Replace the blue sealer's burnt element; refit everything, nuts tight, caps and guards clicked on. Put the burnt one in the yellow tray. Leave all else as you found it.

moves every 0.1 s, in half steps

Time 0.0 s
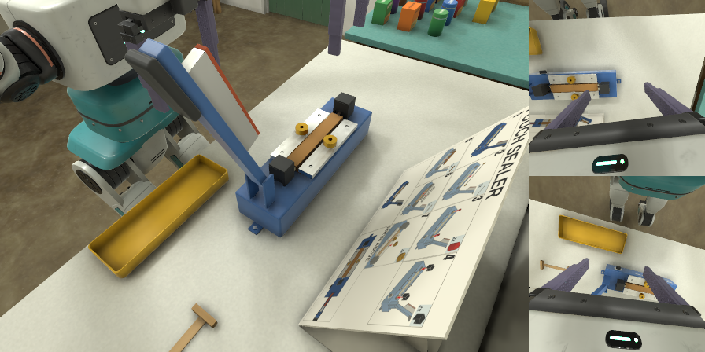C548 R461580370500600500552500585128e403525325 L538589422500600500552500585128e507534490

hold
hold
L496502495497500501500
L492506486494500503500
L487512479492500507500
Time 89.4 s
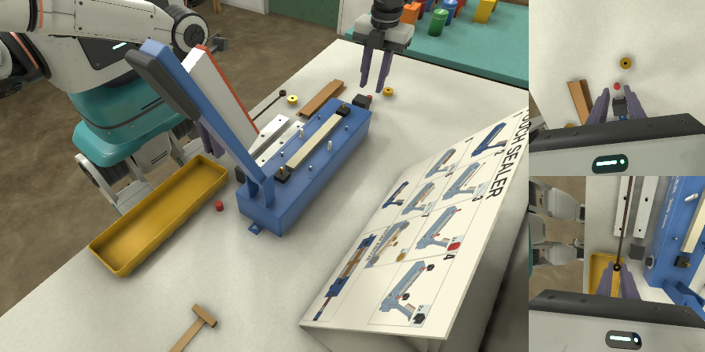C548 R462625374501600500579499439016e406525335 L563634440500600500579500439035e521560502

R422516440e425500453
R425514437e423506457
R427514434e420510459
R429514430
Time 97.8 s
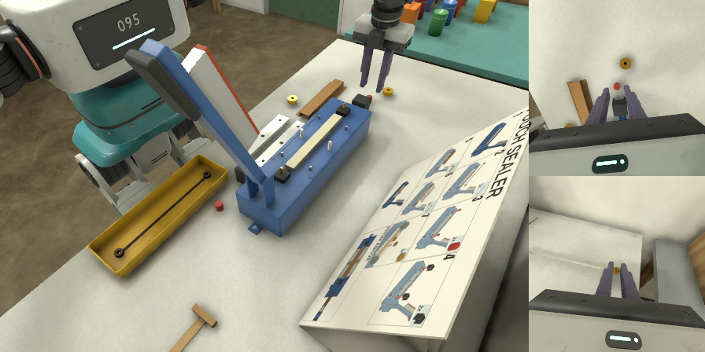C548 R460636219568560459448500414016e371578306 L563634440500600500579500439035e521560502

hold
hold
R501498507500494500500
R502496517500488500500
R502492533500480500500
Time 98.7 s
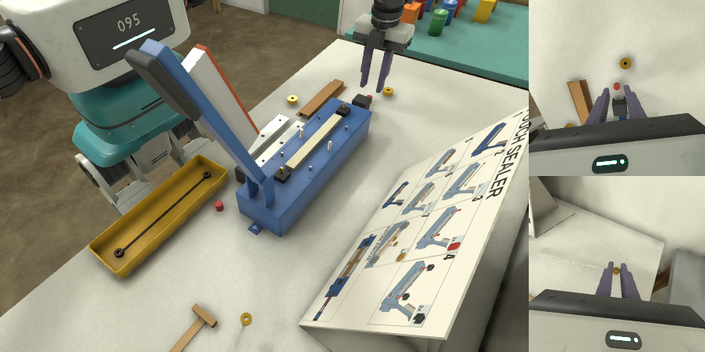C548 R460631235576562480474500403016e363577307 L563634440500600500579500439035e521560502

R498468602504472509500e449462505 Le501500498
R496468605503480511500
R494470604504488514500
R495470603504494514500
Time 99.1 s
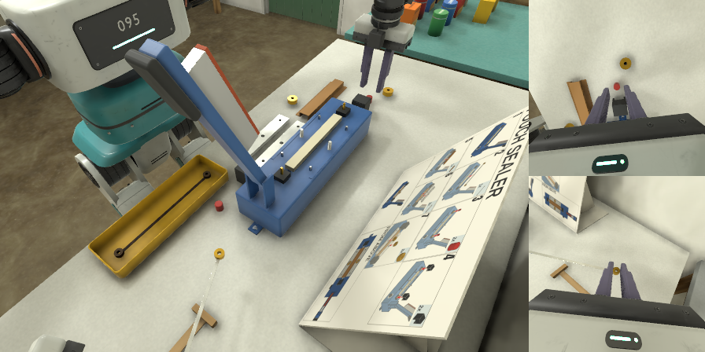C548 R459624258573568492489499401016e351568308 L563634440500600500579500439035e521560502

R500472601502500513500
R503474600503504511500
R505476601504506509500
R509480602502508508500
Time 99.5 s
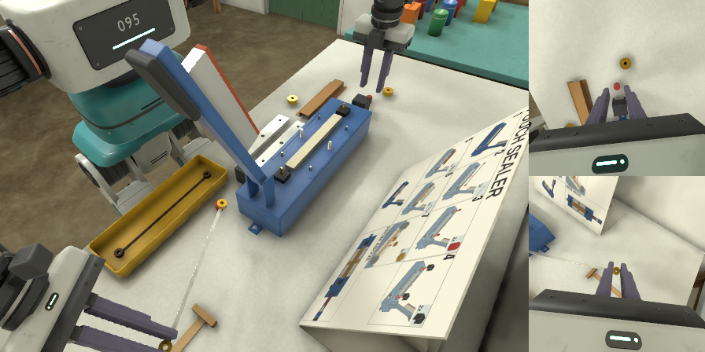C548 R459618280566574491487500401016e344563311 L563634440500600500579500439035e521560502

R515482600502510505500
R516484601503510502500e508476502
R519486600503510499500
R521488601501508498500
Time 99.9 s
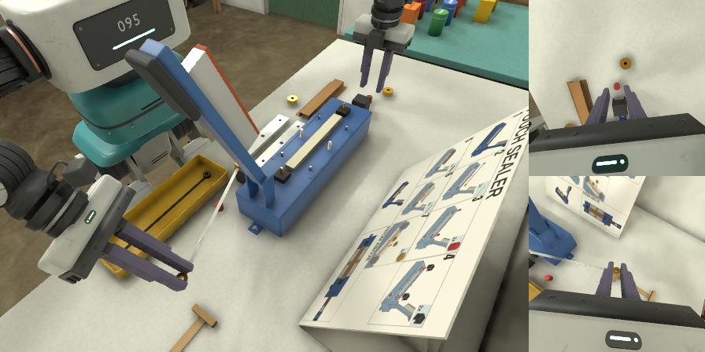C548 R463615302564576486479499402016e345558312 L563634440500600500579500439035e521560502

R522492600502508497500
R524494601501508494500
R524496601499508493500e554472494
R524496601499506490500
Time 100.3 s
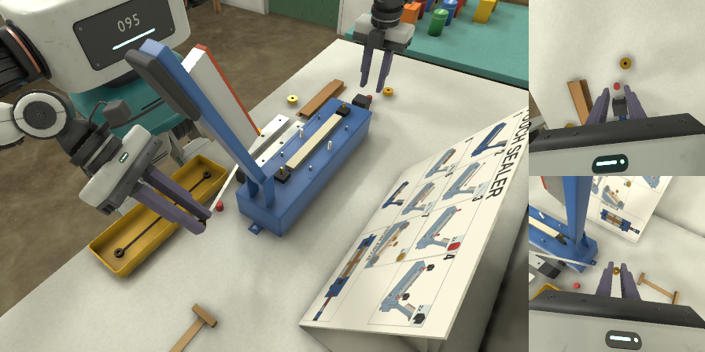C548 R467613325566573481473499404016e354553310 L563634440500600500579500439035e521560502

R525496602499506490500
R529498599500506488500
R534500598498508487500e623480510
R543500591498512487500e646478525
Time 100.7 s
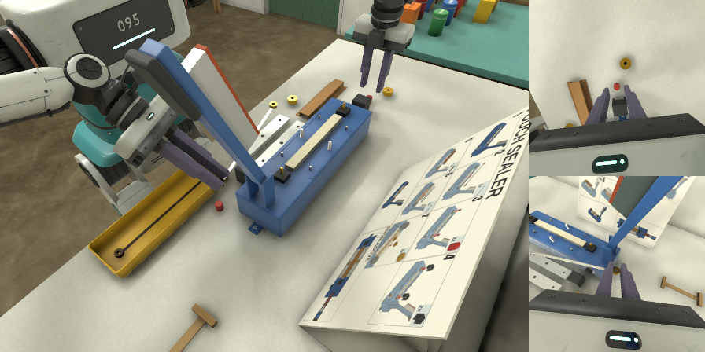C548 R474613347571567476468500405016e376549310 L563634440500600500579500439035e521560502

R554500583497516489500e661490545
R565502564497522489500e655498563
R568502546498524492500
R554502526500520496500
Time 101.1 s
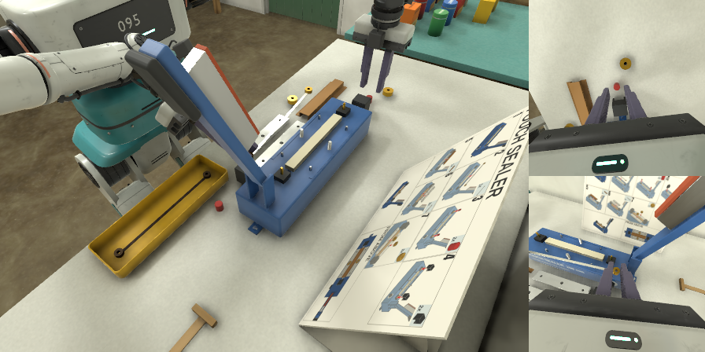C548 R487613361570561463453500412016e409547323 L563634440500600500579500439035e521560502

R534502510501512498500
R515500502500506500500
hold
hold
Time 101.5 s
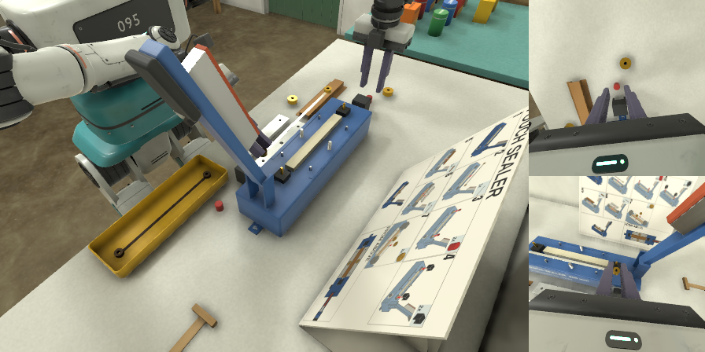C548 R492613363568560458448500415016e415548327 L563634440500600500579500439035e521560502

hold
R511502493
R524502486
R530502483
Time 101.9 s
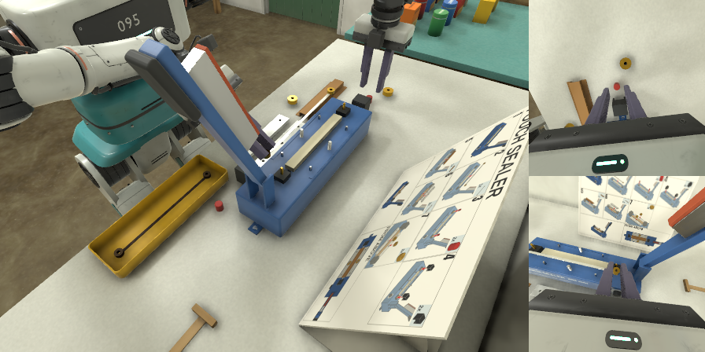C548 R494613361568560458448500415016e415549327 L563634440500600500579500439035e521560502

R531504481
R529508482e503504502
R524510486
R516512493
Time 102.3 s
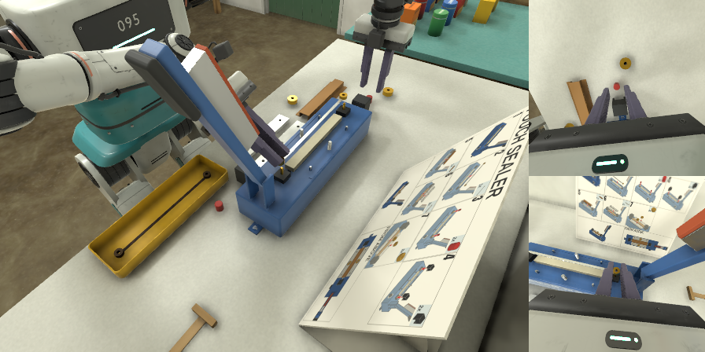C548 R501615358568560458448500415016e416550326 L563634440500600500579500439035e521560502

R505518498
R500518500
R500518500
R500518500
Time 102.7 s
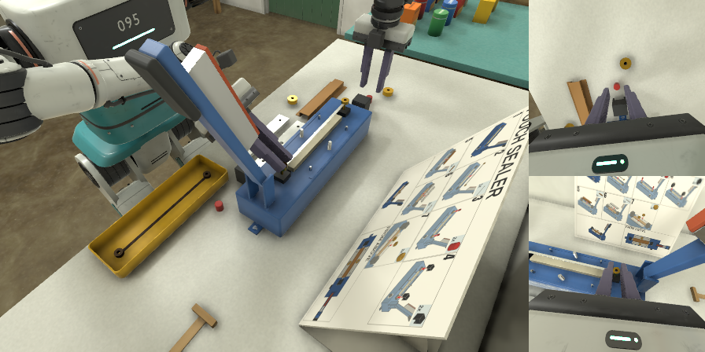C548 R502618357568560458448500415016e417552326 L563634440500600500579500439035e521560502

R500526500
R500534500
R497538501
R496538502
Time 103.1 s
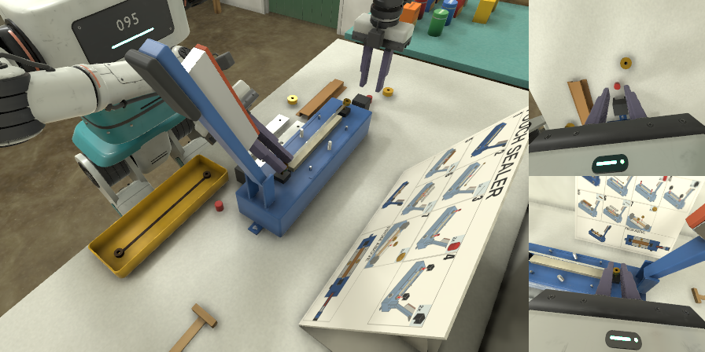C548 R502618357570557457448501415016e417554326 L562634440500600500579500439035e521560502

hold
hold
R496528502
R496516502
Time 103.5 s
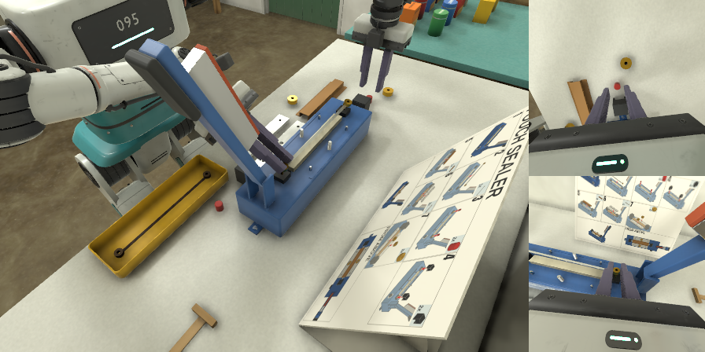C548 R502618357570557457447501415016e417554326 L562634440500600500579500439035e521560502

R496500502e496484502
R495484504
R489476507
R477480512
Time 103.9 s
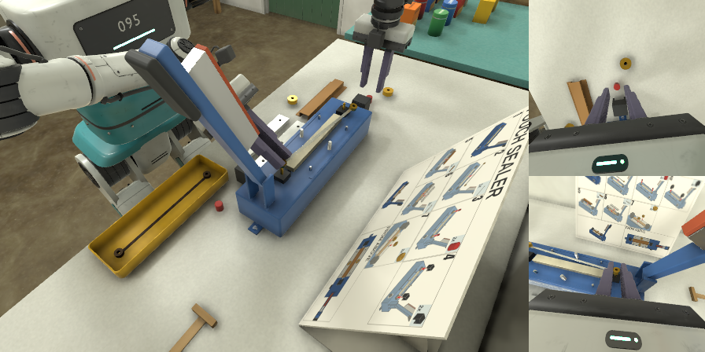C548 R501616358568560458448500415016e416551326 L563634440500600500579500439035e521560502

R467488518
R463492521
R470494517
R477496512
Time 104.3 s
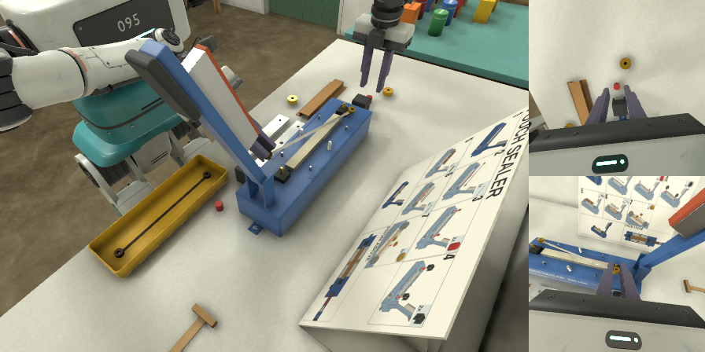C548 R493613362568560458448500415015e415549326 L563634440500600500579500439035e521560502

R487500507
R496500502
hold
hold
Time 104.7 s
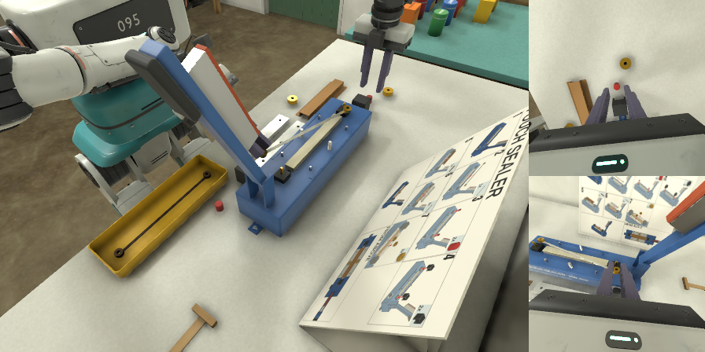C548 R492613363568560458448500415015e415549326 L563634440500600500579500439035e521560502

R512500495497502501500
R522500489494504503500e514494512
R529504484493504505500e516492516
R533504482493504505500
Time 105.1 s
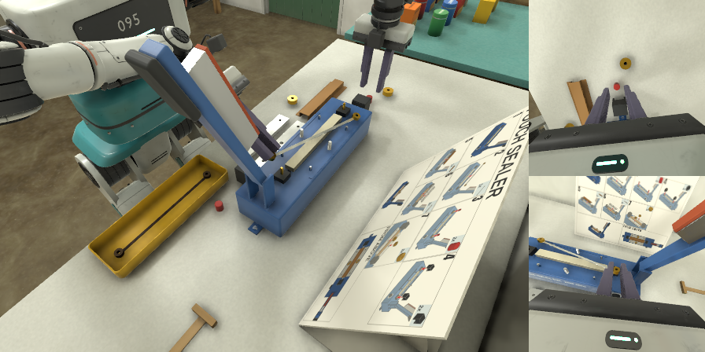C548 R497614360565560454445494416015e418548329 L563634440500600500579500439035e521560502

R529506484494504506500
R522512489495502504500
R513514493
R505516496
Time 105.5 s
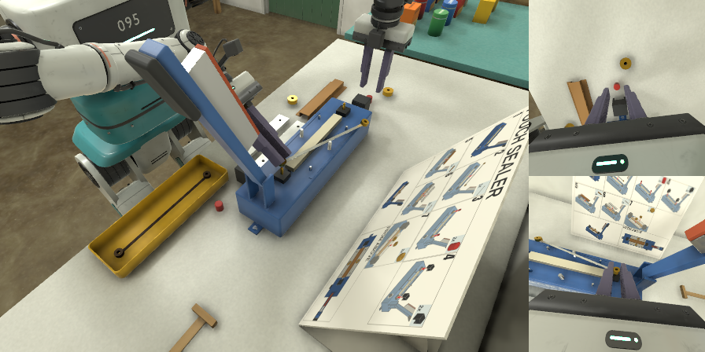C548 R501616358563560452445491417015e421549331 L563634440500600500579500439035e521560502

R500518496
R499520497
R500520500
R500526500
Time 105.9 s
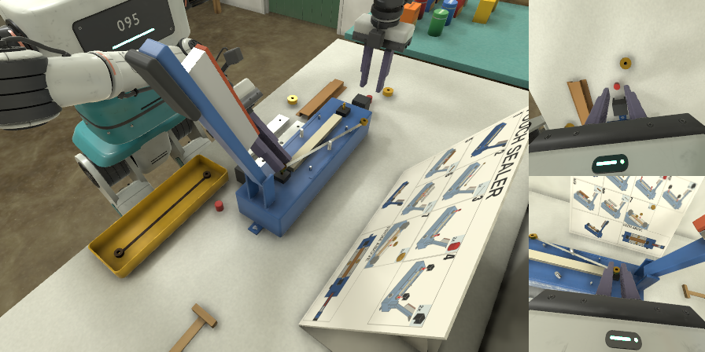C548 R501619358564560451445491417015e421551331 L563634440500600500579500439035e521560502

R501524503
R501516503
hold
R502508501
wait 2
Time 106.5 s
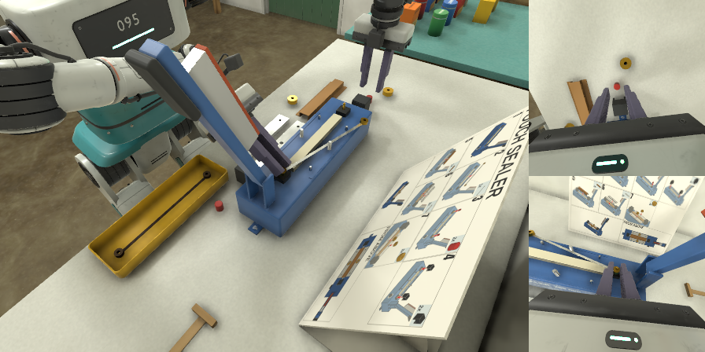C548 R501622358564560451444492417015e422553331 L563634440500600500579500439035e521560502

R502504501501500498500
R500500500504498493500
R500498500507496492500
R500498500508494491500
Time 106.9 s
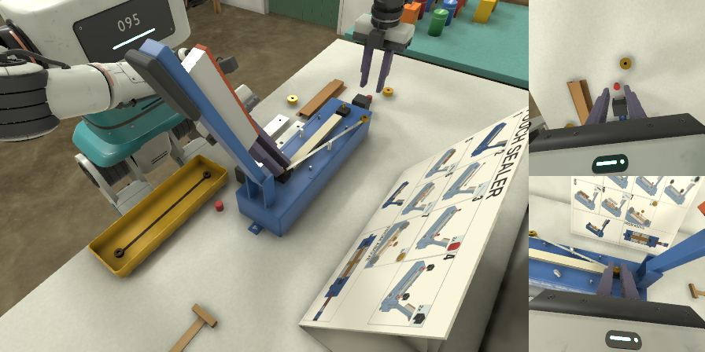C548 R501622358567558454446497416015e420554329 L563634440500600500579500439035e521560502

R502500501508492491500
R502500501507488492500
R501498503506484494500e469496478
R501498503505484496500
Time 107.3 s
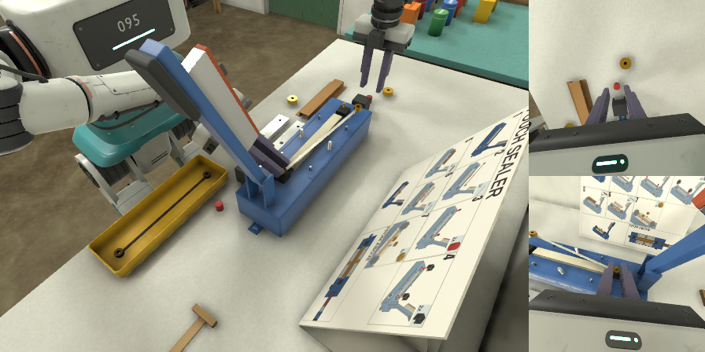C548 R501622358574556463453503412015e414555324 L563634440500600500579500439035e521560502

R502500501503484499500
R502500501500486500500
R502500501501490498500
R501498503501492498500
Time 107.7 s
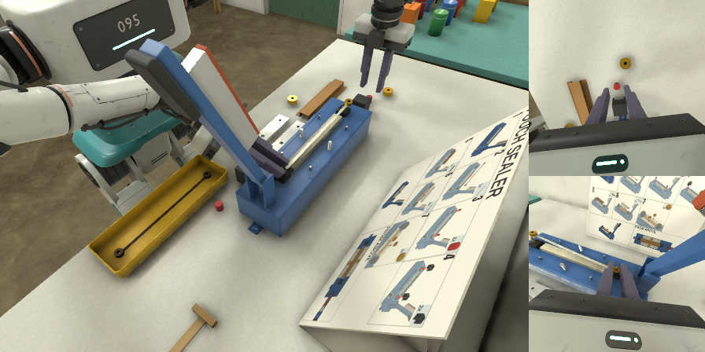C548 R501622358578556472463505407015e409555320 L563634440500600500579500439035e521560502

R501498503500496500500
hold
hold
R502500501501496498500
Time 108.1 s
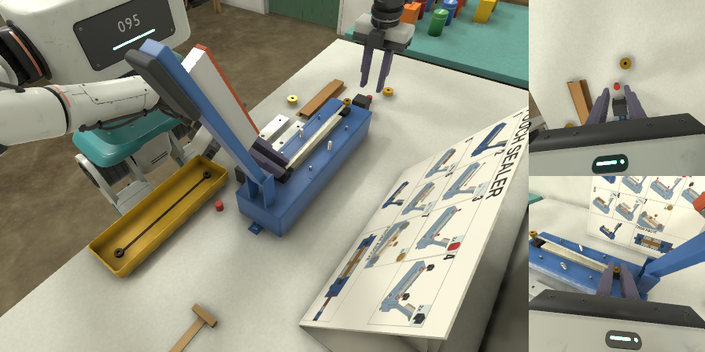C548 R501622358578556473464505407015e408554320 L563634440500600500579500439035e521560502

hold
R499500502500496500500
hold
hold
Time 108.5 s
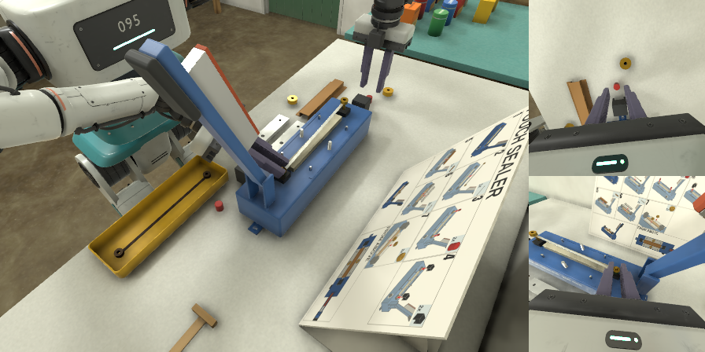C548 R501621358579556475467504406015e407555319 L563634440500600500579500439035e521560502

R502500501499500502500
hold
R502500501497500501500
R502500501496500502500
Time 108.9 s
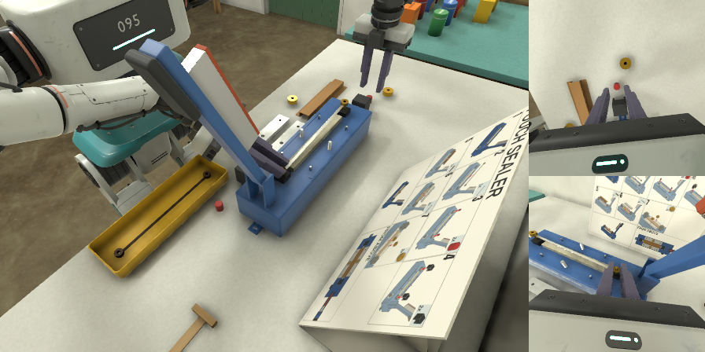C548 R501622358578557474466503406015e407554319 L563634440500600500579500439035e521560502

hold
R500500500499500502500
hold
hold
R500502500
